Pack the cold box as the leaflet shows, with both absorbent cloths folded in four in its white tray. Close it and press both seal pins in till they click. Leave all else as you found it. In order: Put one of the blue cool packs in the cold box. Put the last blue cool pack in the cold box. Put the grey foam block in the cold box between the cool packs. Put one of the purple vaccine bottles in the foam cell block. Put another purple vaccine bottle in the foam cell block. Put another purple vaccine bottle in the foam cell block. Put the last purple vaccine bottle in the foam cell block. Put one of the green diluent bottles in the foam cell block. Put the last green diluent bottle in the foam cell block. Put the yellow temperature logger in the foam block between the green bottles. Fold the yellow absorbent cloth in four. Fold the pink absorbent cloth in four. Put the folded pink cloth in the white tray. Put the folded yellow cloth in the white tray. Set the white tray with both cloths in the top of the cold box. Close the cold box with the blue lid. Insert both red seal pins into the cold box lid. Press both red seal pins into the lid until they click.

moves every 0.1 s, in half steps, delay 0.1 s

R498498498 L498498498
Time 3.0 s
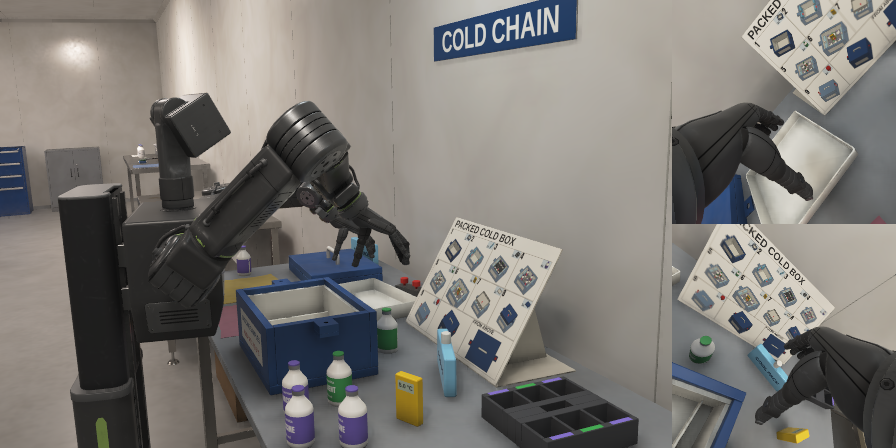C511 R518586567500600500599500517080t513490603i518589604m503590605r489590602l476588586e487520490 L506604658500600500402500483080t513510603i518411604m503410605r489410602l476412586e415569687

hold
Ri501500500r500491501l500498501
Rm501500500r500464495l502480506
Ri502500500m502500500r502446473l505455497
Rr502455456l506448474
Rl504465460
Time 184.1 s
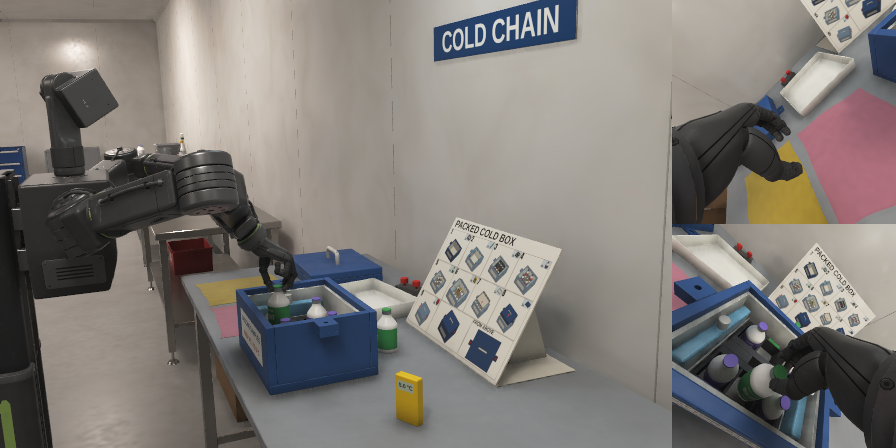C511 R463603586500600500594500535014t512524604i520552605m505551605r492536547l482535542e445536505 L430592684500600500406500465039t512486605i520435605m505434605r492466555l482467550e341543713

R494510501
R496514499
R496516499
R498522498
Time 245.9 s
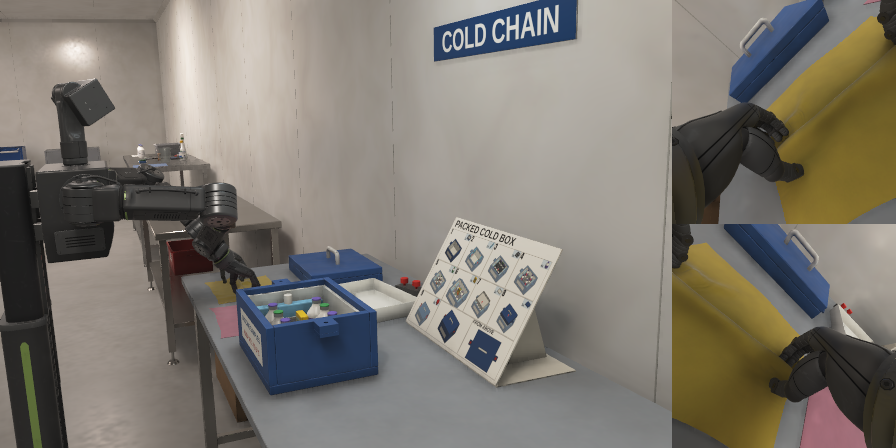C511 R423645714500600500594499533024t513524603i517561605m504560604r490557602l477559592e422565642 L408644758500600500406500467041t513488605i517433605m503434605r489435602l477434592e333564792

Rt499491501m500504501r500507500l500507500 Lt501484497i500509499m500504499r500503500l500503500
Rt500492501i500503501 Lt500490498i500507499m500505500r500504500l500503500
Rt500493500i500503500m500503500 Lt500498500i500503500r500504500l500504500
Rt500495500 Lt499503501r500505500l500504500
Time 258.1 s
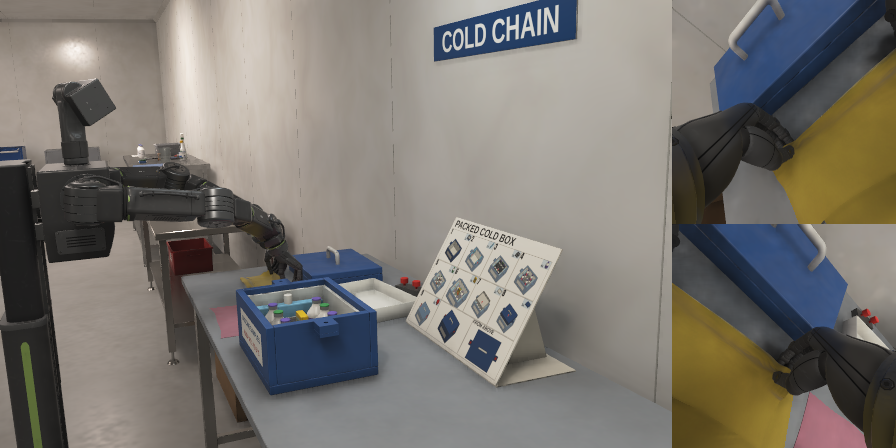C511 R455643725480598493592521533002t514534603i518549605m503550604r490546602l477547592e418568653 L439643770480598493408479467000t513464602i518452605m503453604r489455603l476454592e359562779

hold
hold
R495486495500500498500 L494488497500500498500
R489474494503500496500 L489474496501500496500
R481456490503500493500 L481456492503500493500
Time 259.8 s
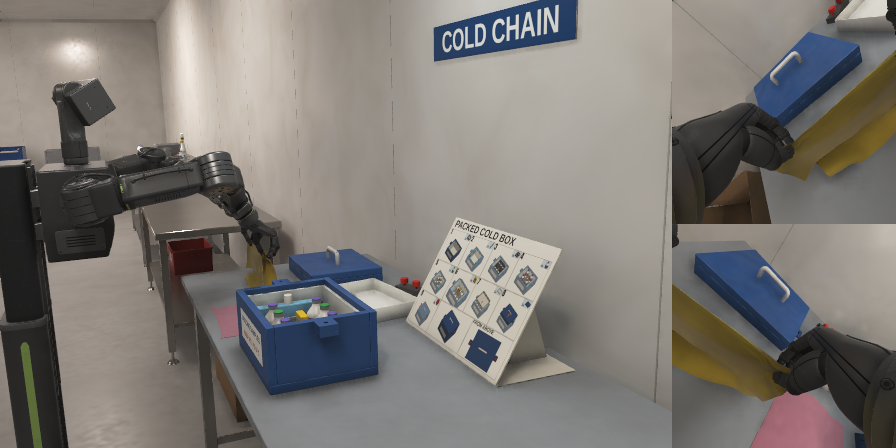C511 R440615719496600499594504534002t514534603i518549605m503550604r490546602l477547592e422544640 L423615765497600499406497466000t513464602i518452605m503453604r489455603l476454592e337548790

R453456481501500494500 L451454481
R451464481e494468491 L451464481500500498500
R449474478e490462498 L449474480500500498500e464492505
R447482478500500500500e486454501 L447482478
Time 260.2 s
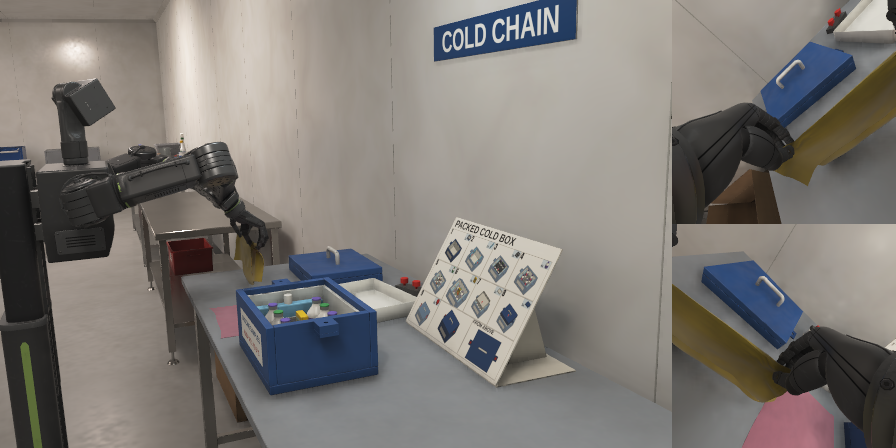C511 R432607717500600500594500534002t514534603i518549605m503550604r490546602l477547592e422539637 L415607762500600500406500466000t513464602i518452605m503453604r489455603l476454592e329547792

R445486477e485456503 L445484477
R445486477e485460503 L445488477
R447488478e482458507 L447488478
R455490481e484464507 L455490481
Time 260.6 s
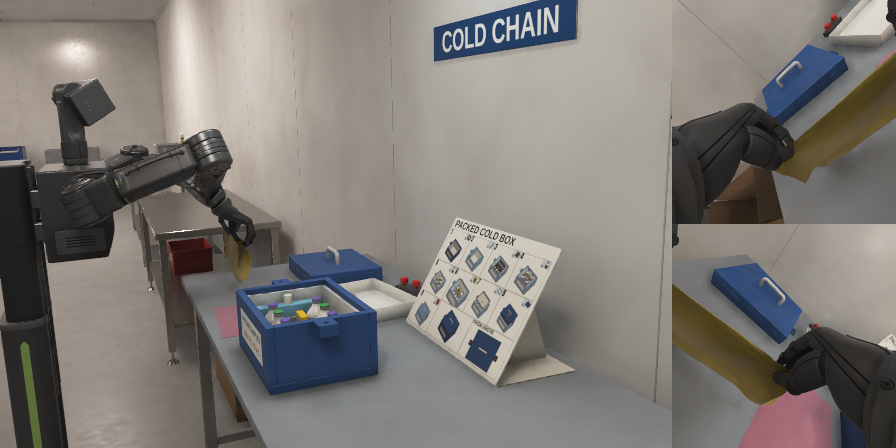C511 R423605713501600501594499534002t514534603i518549605m503550604r490546602l477547592e419531637 L407605758501600500406501466000t513464602i518452605m503453604r489455603l476454592e323546793

R466492485 L466490485
R480494488 L479494490
hold
R497498495 L496498497
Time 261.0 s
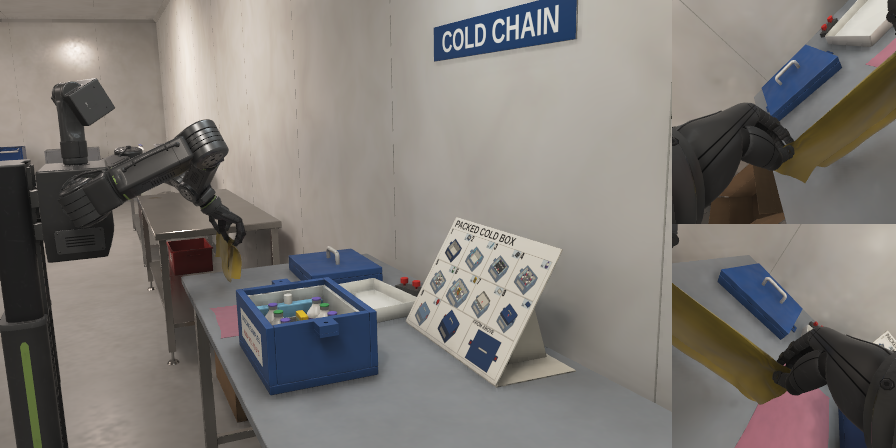C511 R417603711500600500594500534002t514534603i518549605m503550604r490546602l477547592e417526638 L400603756501600500406501466000t513464602i518452605m503453604r489455603l476454592e318547794

hold
hold
hold
hold
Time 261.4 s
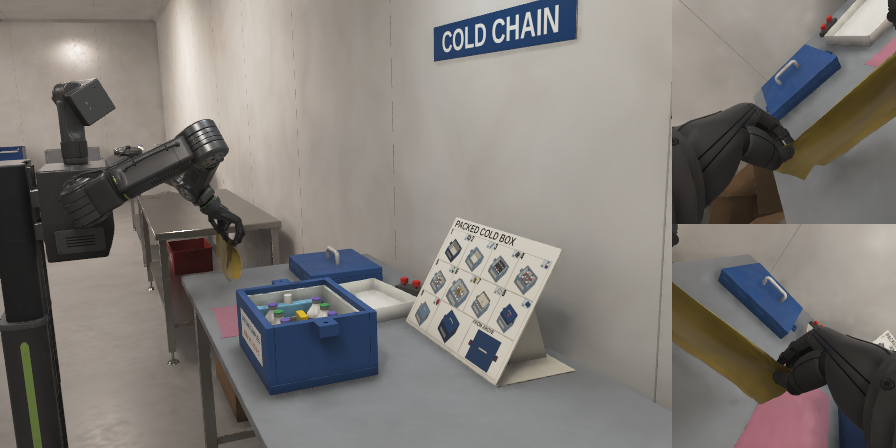C511 R417603711500600500594500534002t514534603i518549605m503550604r490546602l477547592e417526638 L400603756500600500406500466000t513464602i518452605m503453604r489455603l476454592e318547794

hold
hold
hold
hold
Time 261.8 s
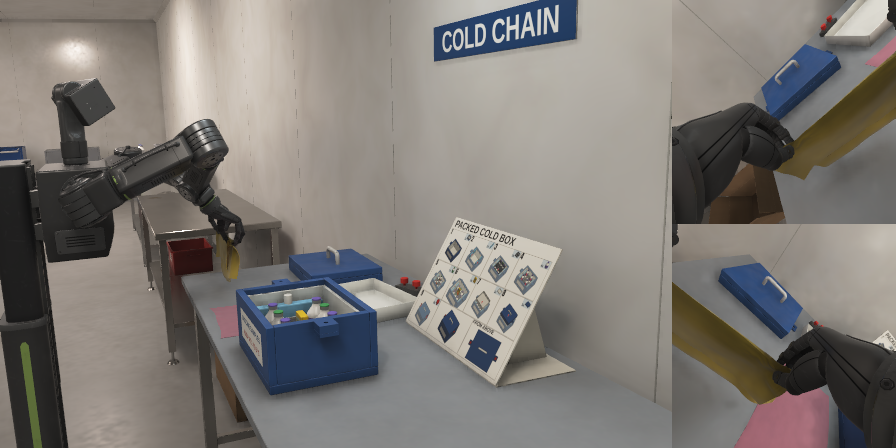C511 R417603711500600500594500534002t514534603i518549605m503550604r490546602l477547592e417526638 L400603756500600500406500466000t513464602i518452605m503453604r489455603l476454592e318547794

hold
hold
hold
R498512498 L498512498
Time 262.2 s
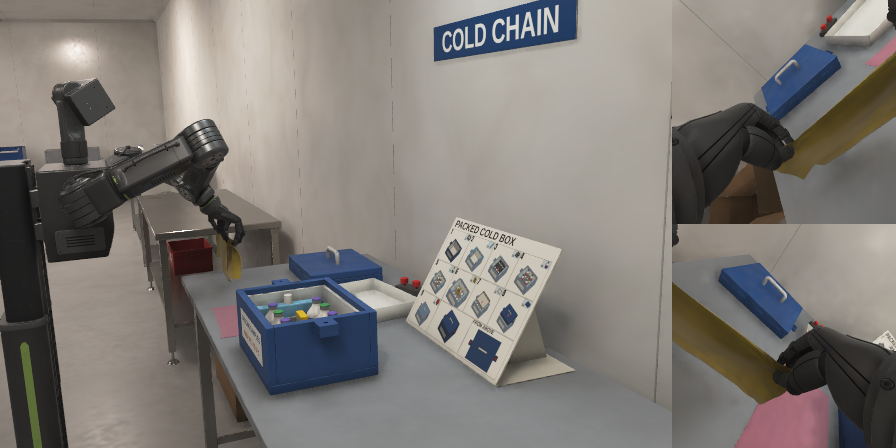C511 R417603711500600500594500534002t514534603i518549605m503550604r490546602l477547592e417526638 L400603756500600500406500466000t513464602i518452605m503453604r489455603l476454592e318547794

R498528498 L498528498
R500548500 L500548500
R503560507 L503560505
R509554518 L509556518
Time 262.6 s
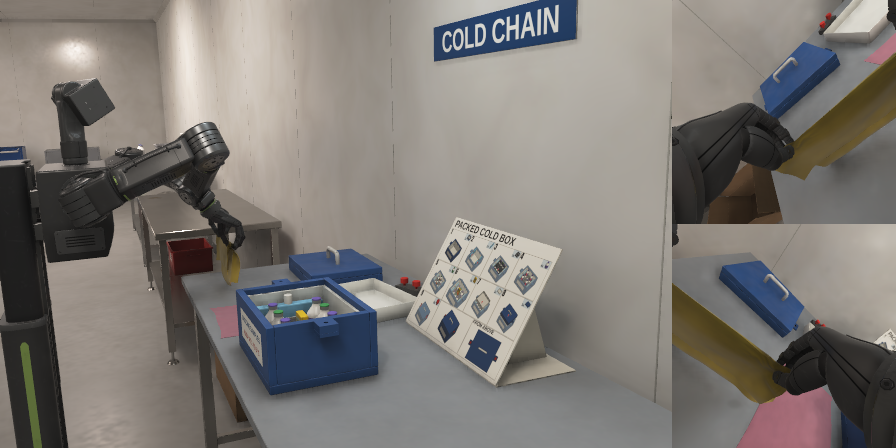C511 R417607711500600500594500534002t514534603i518549605m503550604r490546602l477547592e418529639 L400607756500600500406500466000t513464602i518452605m503453604r489455603l476454592e319548794

R515544529 L513544529
R517532540e495526538 L517530540
R520526544 L520524544
R522522545 L524522545
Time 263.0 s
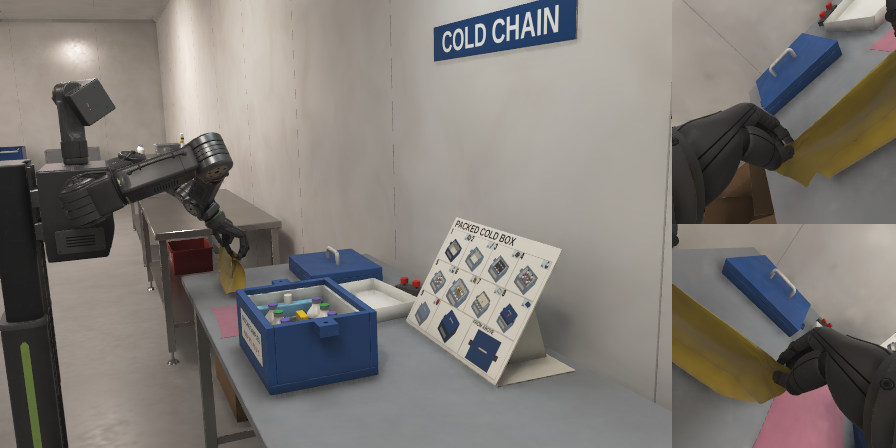C511 R419615716500600500594500534002t514534603i518549605m503550604r490546602l477547592e419535644 L402615760500600500406500466000t513464602i518452605m503453604r489455603l476454592e320551794

R526520546 L526520546
R528520544 L528520544
R529518542 L529518542
R524514535 L524514535e514496499
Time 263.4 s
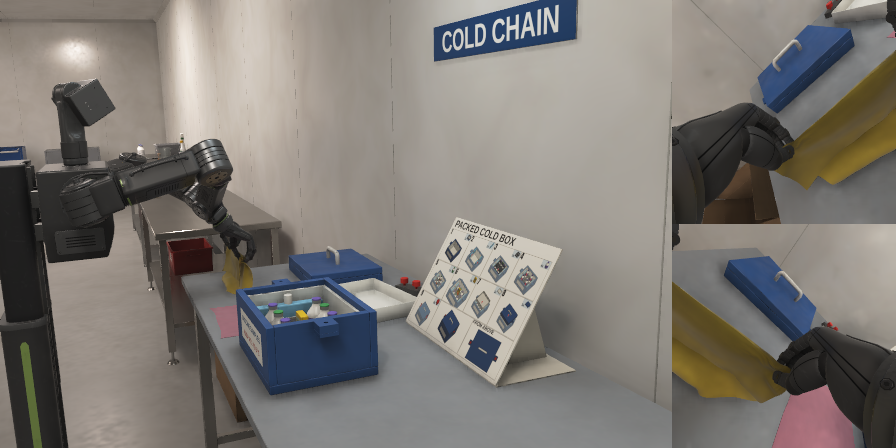C511 R423619723500600500594500534002t514534603i518549605m503550604r490546602l477547592e417539650 L407619768500600500406500466000t513464602i518452605m503453604r489455603l476454592e320553794

R519510528e499530516 L519510528
R511506516e500524510 L511506516
hold
hold
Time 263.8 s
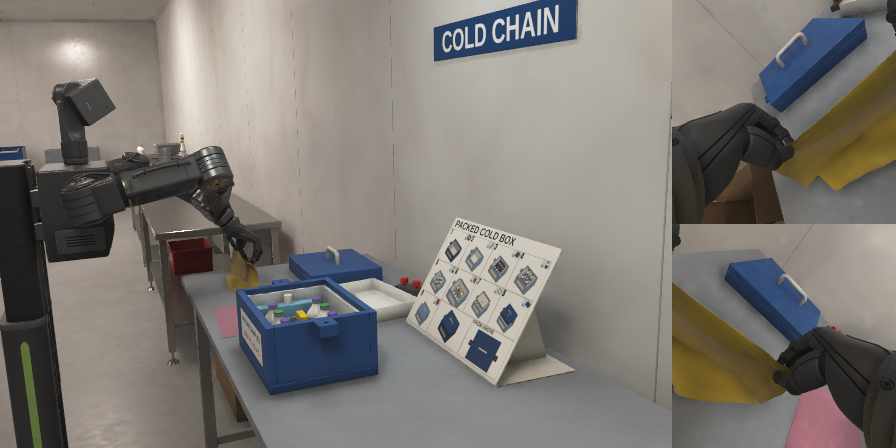C511 R427622729500600500594500534002t514534603i518549605m503550604r490546602l477547592e417544653 L410622774500600500406500466000t513464602i518452605m503453604r489455603l476454592e322552794

hold
hold
hold
L498498498
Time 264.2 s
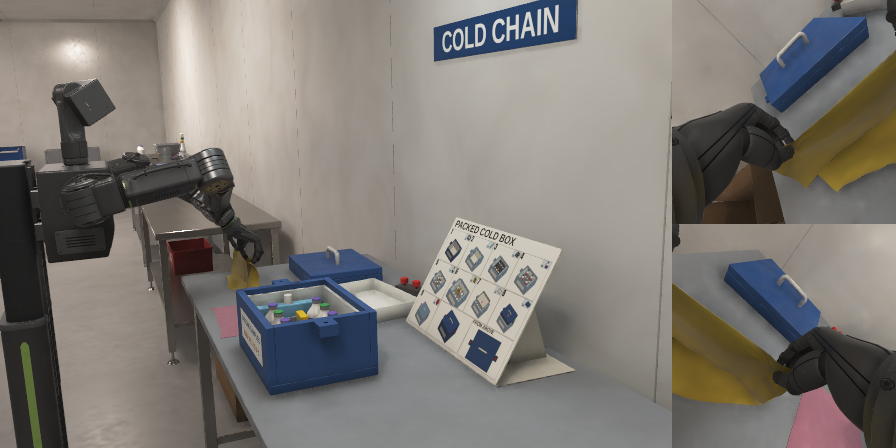C511 R427622729500600500594500534002t514534603i518549605m503550604r490546602l477547592e417544653 L411622774500600500406500466000t513464602i518452605m503453604r489455603l476454592e322552794

R502498498 L502498498
R510498500 L508498501
R520498504 L520498504
R531500506 L531498508
R541500510 L541500510
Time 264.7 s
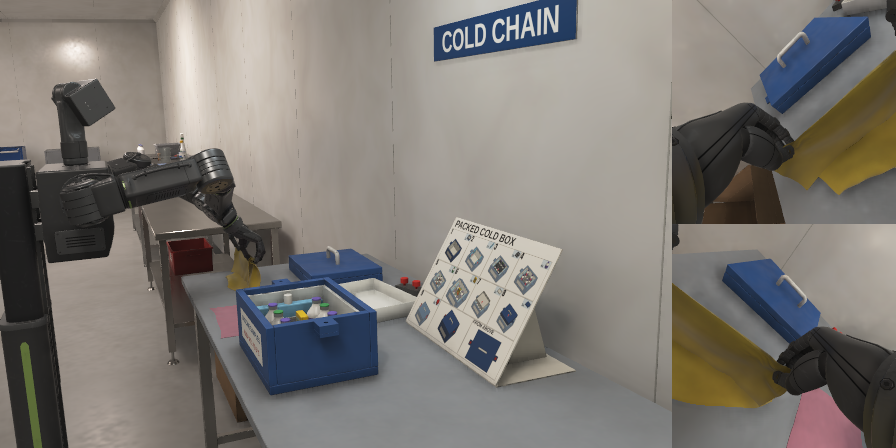C511 R429622730500600500594500534002t514534603i518549605m503550604r490546602l477547592e417545653 L413622775500600500406500466000t513464602i518452605m503453604r489455603l476454592e324552794

R545500509 L545500509
R548500507e504526499 L546500507
R546500505e507532495 L546498505e547492487
R542500502 L542498502
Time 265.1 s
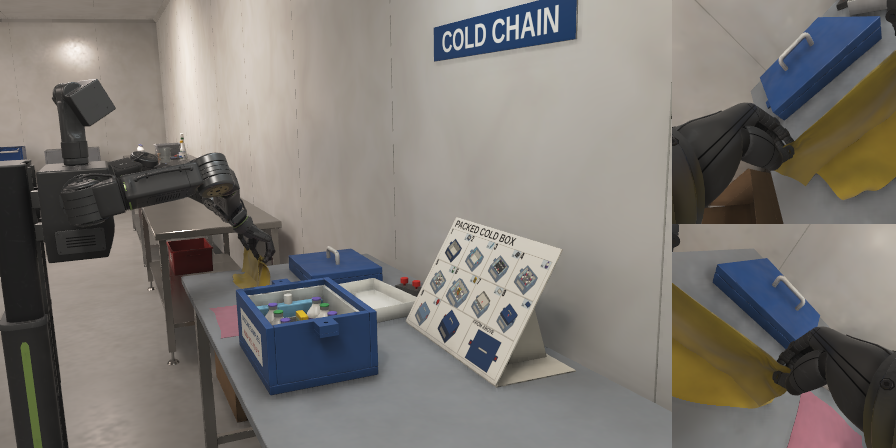C511 R437622732500600500594500534002t514534603i518549605m503550604r490546602l477547592e417547653 L420622777500600500406500466000t513464602i518452605m503453604r489455603l476454592e330552793

R535500500 L535498500
R523498498 L522498500
R511498498 L510498500
hold
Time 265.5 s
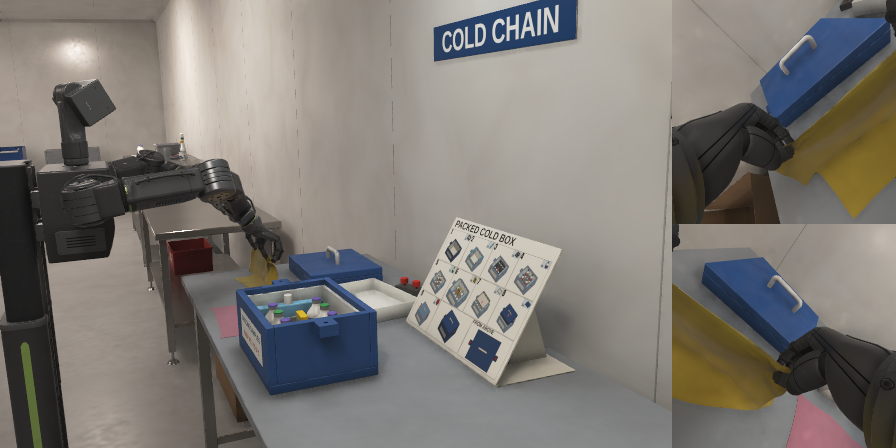C511 R442622732500600500594500534002t514534603i518549605m503550604r490546602l477547592e418551653 L426622777500600500406500466000t513464602i518452605m503453604r489455603l476454592e336551791

hold
hold
hold
hold
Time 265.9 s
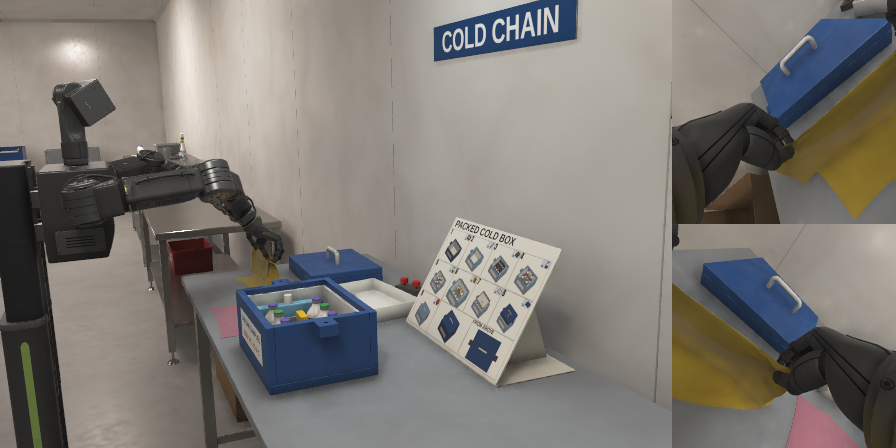C511 R443622732500600500594500534002t514534603i518549605m503550604r490546602l477547592e418551653 L426622778500600500406500466000t513464602i518452605m503453604r489455603l476454592e336551791

R499500494500498500500 L496498491500498500500
R498500489500496500500 L490498486500494500500
R497500483500490500500 L482500476500490500500
R496500477500488500500 L477500469500488500500
R495500473500484500500 L473502462500486500500
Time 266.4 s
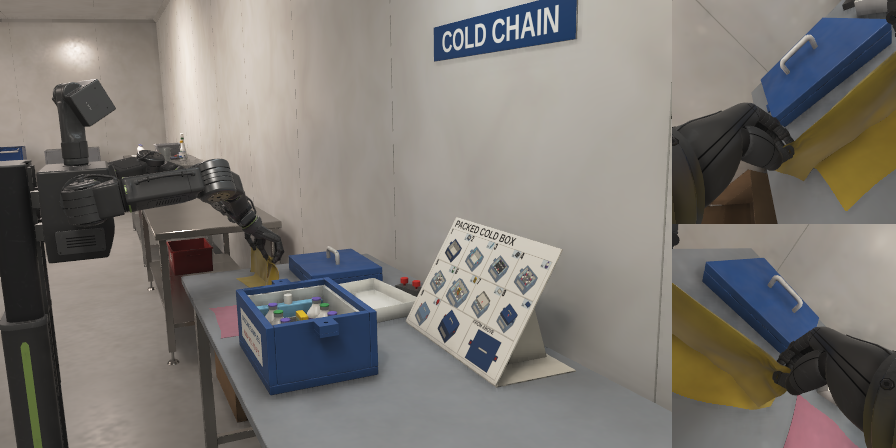C511 R443623731500600500593500537002t514534603i518549605m503550604r490546602l477547592e419551651 L424623775500600500407500463000t513464602i518452605m503453604r489455603l476454592e336551791

R495500473500484500500 L471502462500484500500
R495500473500484500500 L469502462500484500500
R495502475500484500500 L471502462500484500500
R496502477500486500500 L476500467500486500500
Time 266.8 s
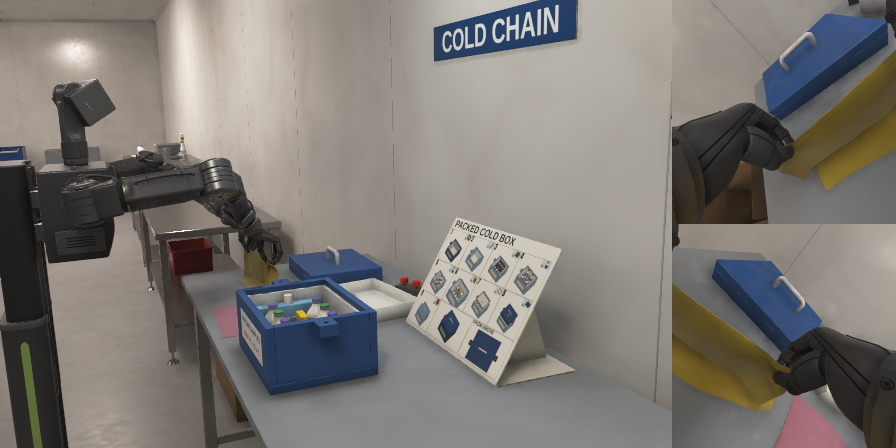C511 R442623727500600500589500545002t514534603i518549605m503550604r490546602l477547592e421550646 L420623769501600500411501455000t513464602i518452605m503453604r489455603l476454592e335552791

R497500481 L482500474500490500500
R498500487500494500500 L489500484
hold
hold
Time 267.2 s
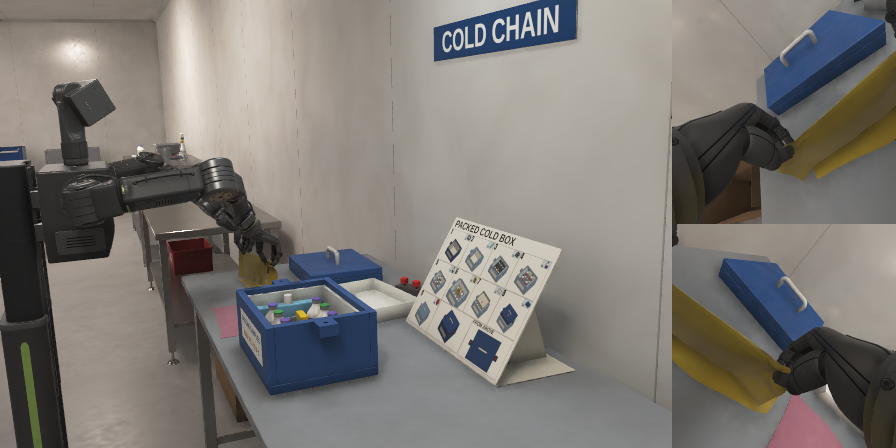C511 R442623724500600500586500550002t514534603i518549605m503550604r490546602l477547592e422549642 L417623766501600500414501450000t513464602i518452605m503453604r489455603l476454592e335553791

L498498498500500502500
hold
hold
L498498498
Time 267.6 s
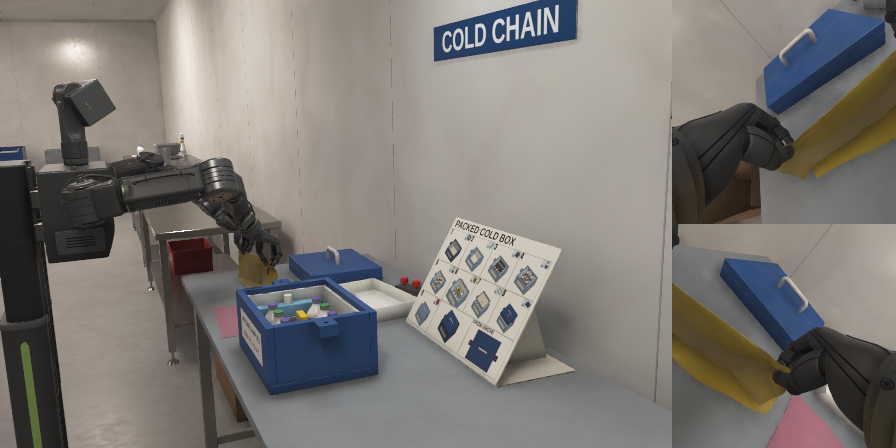C511 R442624724500600500586500551002t514534603i518549605m503550604r490546602l477547592e422549642 L417623766500600500414500450000t513464602i518452605m503453604r489455603l476454592e336553791

R499500494 L499498496
R500502490 L500500490
R501506482 L501502482
R503512474502502500500 L504504476e520496494
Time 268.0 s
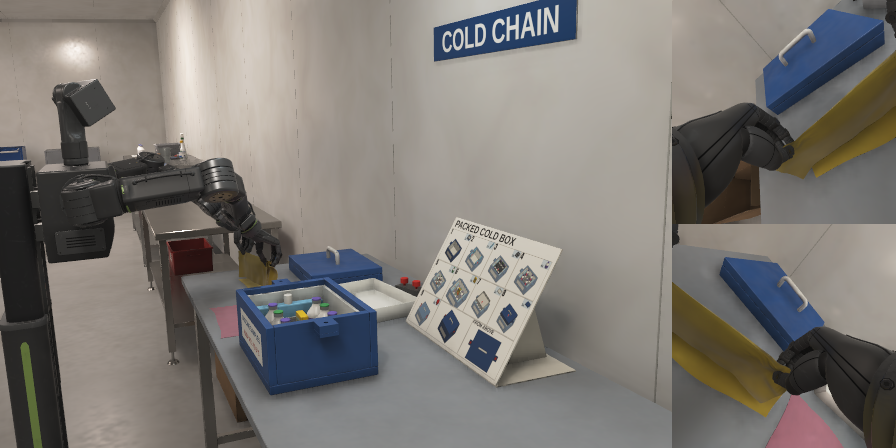C511 R442624724500600500586500551002t514534603i518549605m503550604r490546602l477547592e422549642 L417623765500600500414500450000t513464602i518452605m503453604r489455603l476454592e336553791

R506516477e507520483 L508508477
R509520483e506530489 L513514486
R515522495e503530494 L517520495
R519522506e500532508 L521522506
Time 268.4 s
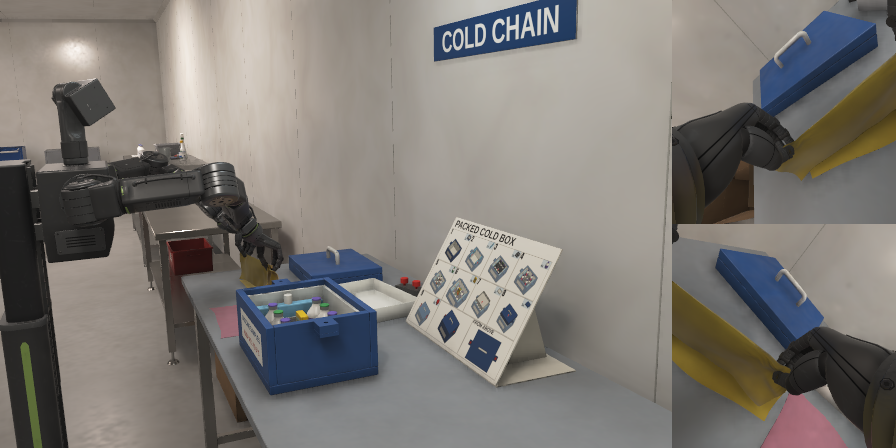C511 R443627721500600500587500550002t514534603i518549605m503550605r490546602l477547592e423552639 L419625762500600500414500450000t513464602i518452605m503453604r489455603l476454592e339552790

R524522511e497526516 L524522511500502500500
R526522513 L526522513
R526526511 L524526513
R526524513 L524526513
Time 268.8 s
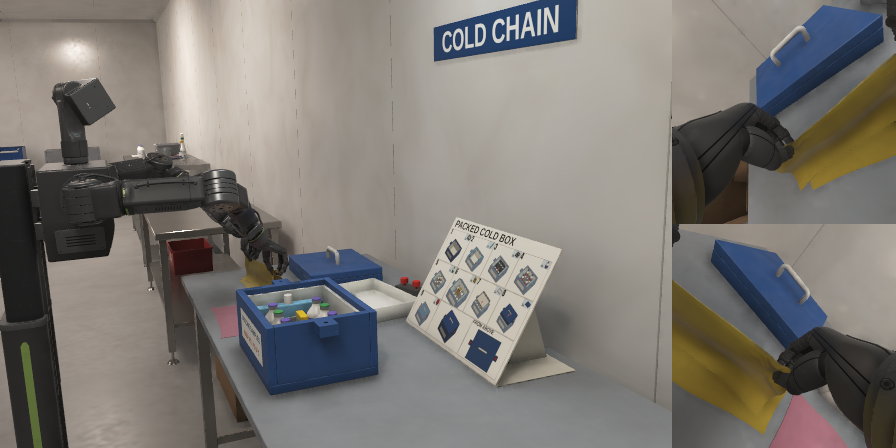C511 R447631723500600500587500550002t514535603i518549605m503550605r490546602l477547592e423556640 L423630764499600500413499450000t513464602i518452605m503453604r489455603l476454592e343554788

R522526512 L522526512
R521528510 L520528512
R519528510 L519530510
R517528507 L517532507
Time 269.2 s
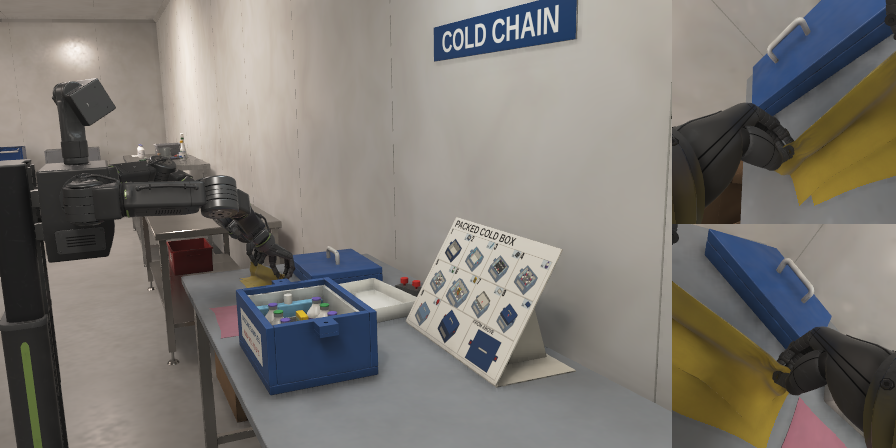C511 R451636725500600500587500550002t514535603i518549605m503550605r490546602l477547592e422560643 L427634767499600500413499451000t513464602i518452605m503453604r489455603l476454592e346556787

R513524507 L513530507
R509520504 L511524504
R506514501 L506518503
hold
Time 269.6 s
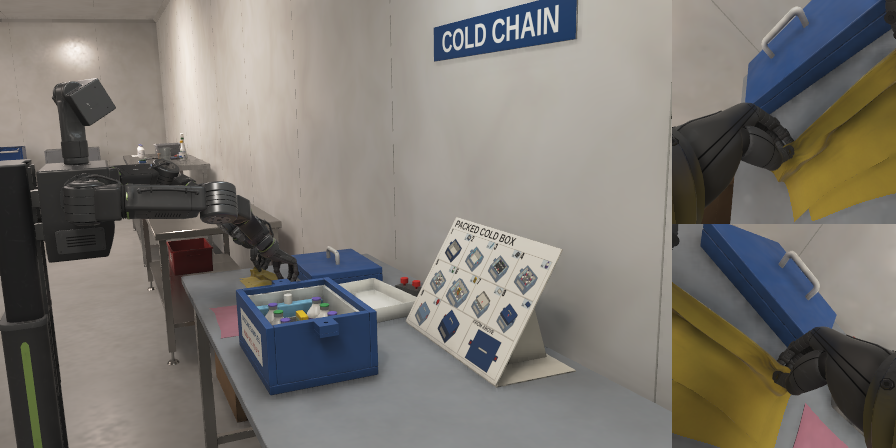C511 R454640727500600500587500550002t514535603i518549605m503550605r490546602l477547592e421564646 L430640768499600500413499451000t513464602i518452605m503453604r489455603l476454592e348559786

L500502498
hold
R498498498
hold
Rt500506498 Li499504499
R500500498t499499500i499502500m500504500r499506501l499506501 L500500500t500503501i499498500m500495501r500494501l499494501
R502502498t499484502i500513501m500513501r500513501l498513502 L500502500t499517503i500486501m500485502r500486501l499485502
